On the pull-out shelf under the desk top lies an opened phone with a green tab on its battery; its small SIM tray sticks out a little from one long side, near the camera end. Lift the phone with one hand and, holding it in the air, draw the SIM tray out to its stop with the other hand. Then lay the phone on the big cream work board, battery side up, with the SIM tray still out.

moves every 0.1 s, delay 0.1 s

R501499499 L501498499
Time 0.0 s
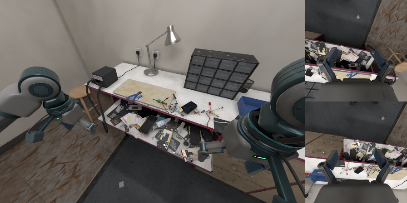C543 R545571271500600500403500526096e592554217 L433589306501600500403501525096e381571256

B501503497
B503510489
L500499499 B506519478
B510529466
B514538456
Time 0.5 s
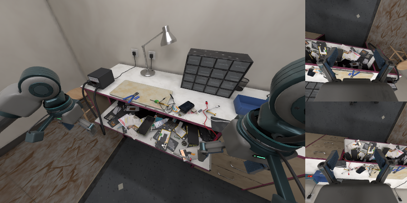C542 R545571272499600501403499526096e590554218 L432589306500600500403500526096e379572257

R495498500 B517546447
B519552440
B521557433
B523560428
B525562425
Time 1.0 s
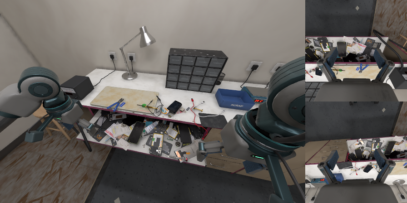C542 R545571271500600501403500525096e592554219 L432589306501600500403501525096e380572252

B525563424
B525563424
B524562427
B522558432
B520554437
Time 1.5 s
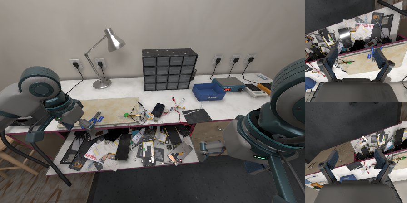C543 R546571271500600500403500525096e592554217 L433589306501600499403501525096e382571256

B517547444
B515540453
B511531463
B508522473
B504513485
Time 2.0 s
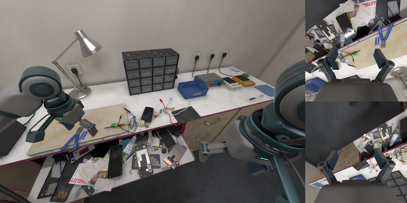C543 R547571271500600500403500525096e594554217 L434589305501600499403501526096e383571254

hold
hold
hold
hold
hold
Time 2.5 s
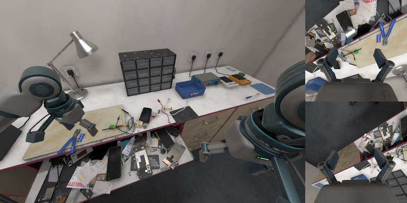C543 R546571271500600500403500525096e593554217 L434589305501600500403501526096e382571256

hold
hold
hold
hold
hold
L503501500500499500500
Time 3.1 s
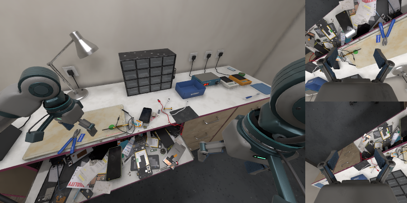C543 R545571271500600500403500526096e592554217 L433589306501600499403501525096e381571256

L511508503501496501500
L523520508502492503500
L535533512503487505500e519506521
L546546513504484504500e525509527
L553556510504483503500e528513529
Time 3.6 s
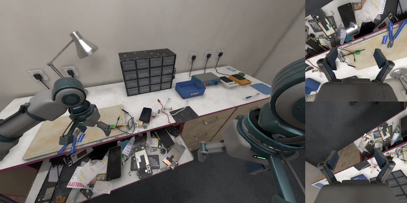C543 R546571271500600500403500525096e592554217 L447604311495600503400495508096e388573263

L558563504505483501500e531518531
L560568496504483499500e532524531
L559567487503485496500
L553561480502487495500
L544550477501489494500
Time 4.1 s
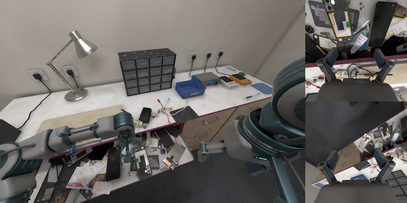C543 R545571271500600500403500526096e591554217 L475635308494600506402495480096e401581275

L534537478500492494500
L521523485499495496500
L509510492e507512506
L502501497
L500498499500500499500
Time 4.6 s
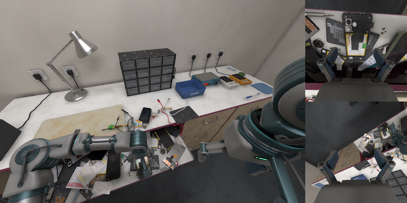C543 R545571271500600500403500525096e591554217 L487650301499600505405500470096e409589281

hold
hold
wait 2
L499497498
hold
hold
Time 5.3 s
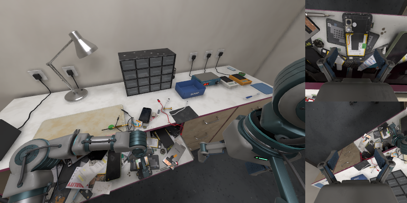C543 R545571271500600500403500525096e591554217 L487650300500600505405501470096e409588281

hold
L500505499500500500493
L500513499
L499519499500499500500
L499520498
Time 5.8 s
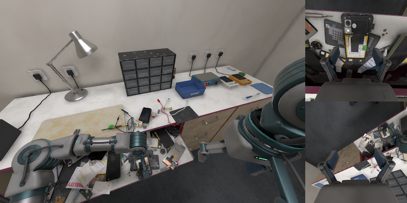C543 R545571271500600500403500525096e591554217 L487655300499600505405501469089e409591281

L500515499
L500509499501500499500
hold
L500500499500500500500
hold
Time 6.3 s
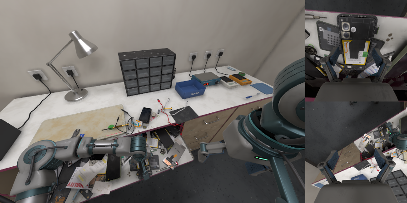C543 R545570271500600500403500525096e591554217 L487660300500600505405502469089e409594282

L500499499500500500477
hold
hold
hold
hold
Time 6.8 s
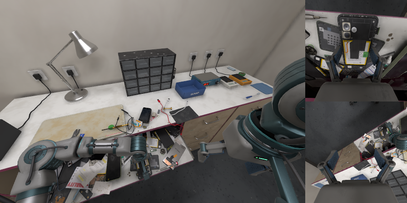C543 R545571271500600500403500525096e591554217 L487660300500600505405502469076e409594282

hold
hold
hold
R498499499499501501460 L500493499
R496501500499502502460 L500486499
R493503502497503503460 L500475500500501500500e501487497
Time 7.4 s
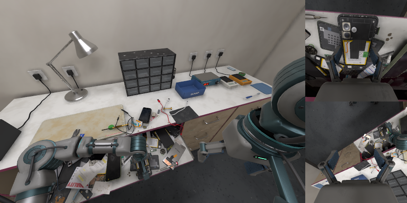C543 R544571271499600499404499527083e591554217 L487658300500600505405502469076e408593282

R490504503496504504460 L500464500501502500500
R486506505494506506463 L500454499501507501500
R483509506493507507500 L499449498502512501500
R479512509491509509500 L497446498503518502500
R475512509490510511500 L495445497504524502500e500480492
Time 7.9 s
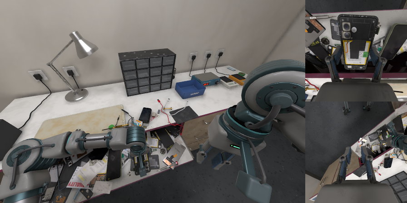C543 R536576275486598488408492539028e588557224 L486635301500600508401501487076e407583279

R474513510489511512500 L494449495504530503500e497481491
R473514511489511512500 L492456494504534503500
R473514511489512512500 L490467493505535503500
R473514511489512512500e493516518 L488478492505536503500
R474513511489511512500e494516516 L488488491505536503500
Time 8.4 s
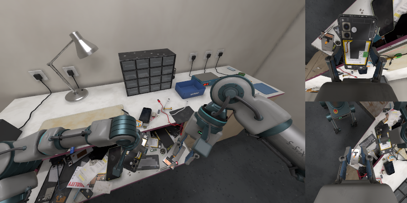C543 R523584281464590475420484557028e585563232 L482616298503599515409496541076e404577275

R473513511489511512500 L487494490505536503500
R473513511489512512500 L486497490505536503500
R474513511489512512500 L485499490505536503500e478511493
R474513511489511512500 L486499489504536503500e479510492
R474513511489511512500 L486498489504536503500
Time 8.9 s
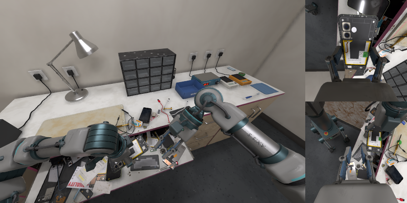C543 R509591288440573468438482576028e583572239 L475614293511597521455486588076e393581271

R473513512489512512500 L486498489505537503500
R474512512489512512500 L486498489505536503500
R474512511489512512500e498523511 L487497489505536503500
R475513511489512512500e497522511 L487498489505536503500
R477512511489511511500 L486498489505536503500
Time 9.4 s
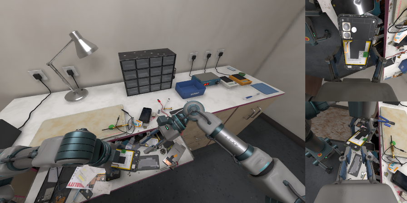C543 R493600296418548470461490592028e583585246 L466614288521596519527475593076e380589265

R478511509490510510500 L486498489505537503500
R479509507493508509500 L487498489505537503500e487511491
R480508505494507507500 L489498490505536503500e488508491
R480508502495505505500 L490497491504534503500
R480507499497504504500 L492498492504531502500
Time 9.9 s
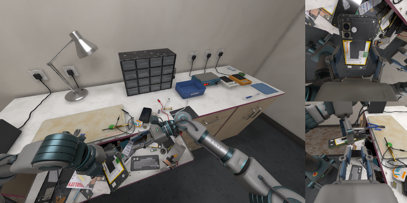C543 R482606300408532477475499597028e581594250 L459614283527595512579471554076e373594260

R481506497 L494498494504526502500
R484504496499501501500 L495498495503520502500
R489502496500501501500 L497498496502514501500
R493501497 L498498497501508501500
hold
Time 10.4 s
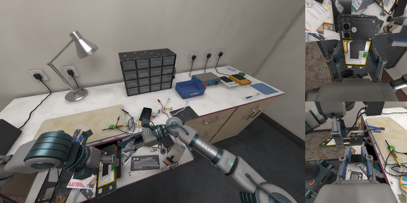C543 R474609300407529479478500597028e579597252 L456614281529596507593471523076e372597259

L501497499500501500500
R501498498
hold
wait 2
R501498498
R502497497 L501498498
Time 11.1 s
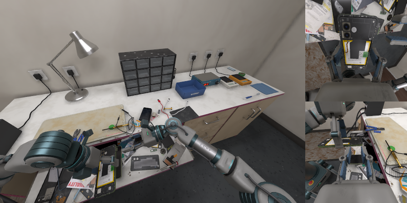C543 R473609299407529479478500597028e578597252 L456614281529596507593471522076e372597259

hold
hold
R500498498
hold
R499499498
R494500497
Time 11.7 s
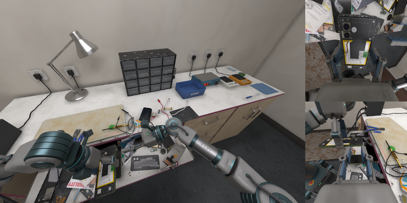C543 R474608299407529479478500597028e579597251 L456614281529596507593471522076e372597259

R490502496
R486504495500499499500
R486504495e486499505
R490502495e491500503
R495500497
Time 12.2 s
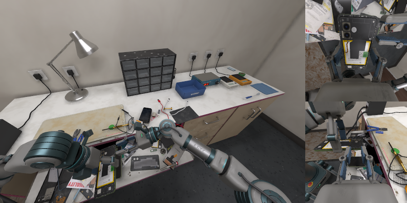C543 R467611297407530477476500597028e575596253 L457614281529596507593471522076e372597259

hold
hold
R501498498501500500479
hold
hold
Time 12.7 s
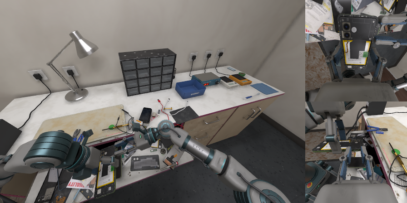C543 R466611297407530478476500597014e574596253 L457614281529596507593471522076e372597259

hold
hold
hold
R503497500
R505497500
R509496501
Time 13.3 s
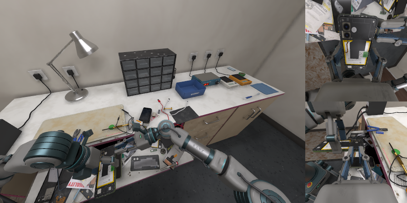C543 R467611297407530478476500597014e575596253 L457614281529596507593471522076e372597259

R510495501
R508495501
R505496500
R503497500
hold
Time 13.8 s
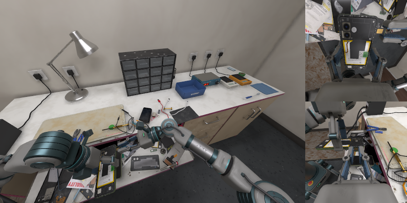C543 R470610298407530478477499597014e576596252 L457614281529596507593470522076e372597259

L500498498
hold
R502498499500500501513
hold
R502498499
hold
R501498498
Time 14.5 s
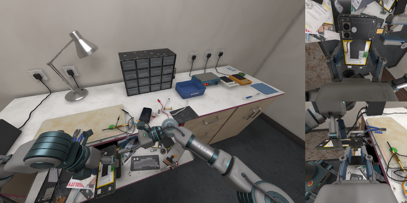C543 R470610298407530478477499597027e577596252 L457614281529596507593471522076e372597259

R506497499
R512495501
R520492504 L499498504500496500500
R526490505 L495498510499491501500
R529489506 L489497520497484502500e501499499
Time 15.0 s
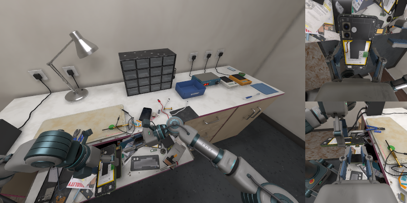C543 R477608300407530478477499597027e579596251 L456614282528596507592471526076e372597259

R529489506500500500540 L484497530496476503500e502498502
R526490505500500500540 L478497541495471503500e504499504
R523491504500500500540 L474498550495469503500e507500507
R515494502500499500540 L471497555496468504500e510498510
R508496501500500500533 L470497557496467504500e514497513
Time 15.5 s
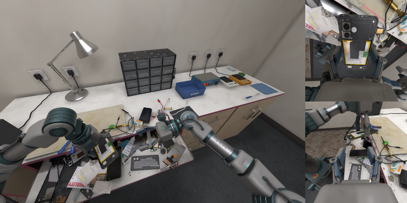C543 R491603303407530478477500597083e585595248 L443614307518598509566481572076e374596261

R503497499500500500500 L469497557496467504500e518496517
L469497557496468504500e523494520
L470496558496468504500e528491521
L470496556496468504500e535489524
L472497551496468504500e541488526
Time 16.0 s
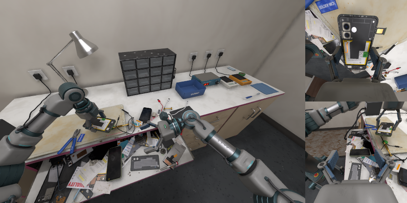C543 R491603303407530478477500597096e586595248 L429614335509599506520493598076e383593268

L476500546496469505500
L482506536498473504500
L487515524499479503500
L492524512500488502500
L498529505500495502500
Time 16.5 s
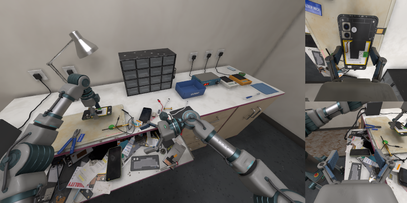C543 R491603303407530478477500597096e585595248 L418621355501600500472500596076e403590279

L500526500500498501500
L501518498
L501509498
L501504498
hold
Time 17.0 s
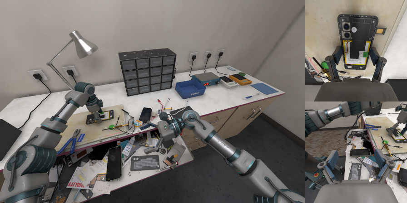C543 R491603303407530478476500597096e586595247 L417631356500600500470500596076e400595279

hold
hold
L501500498500501501515
hold
hold
hold
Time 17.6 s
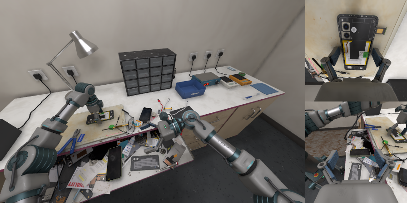C543 R491603303407530478477500597096e585595248 L418632356501600500471500596091e400596279

L500493497
L500487498
L501475494
L503460488e509480499
L504451477500499500505
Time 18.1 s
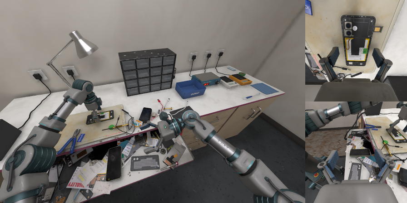C543 R491603303407530478476500597096e586595247 L418622354501600500471500596091e401591278

L505448466
L504457463500500500500e484481484
L504470467e486481485
L503484477e492489491
L502493489
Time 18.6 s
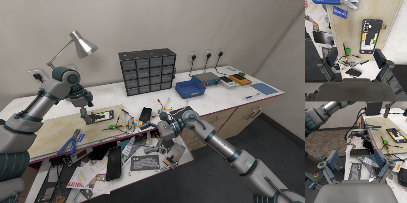C543 R491603303407530478476500597096e585595248 L419603339500600501471499596096e392581270

hold
hold
hold
hold
hold
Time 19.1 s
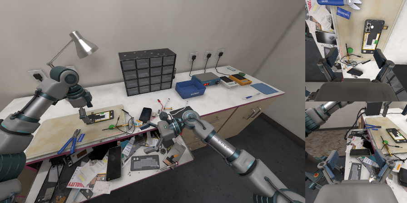C543 R491603303407530478476500597096e585595248 L419603338500600500471500596096e391581269

hold
hold
hold
hold
hold
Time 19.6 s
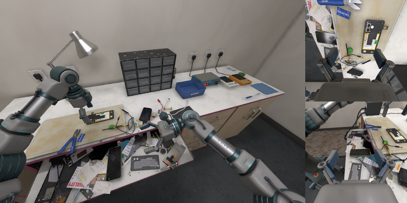C543 R491603303407530478477500597096e585595248 L419603338500600500471500596096e392581270

done
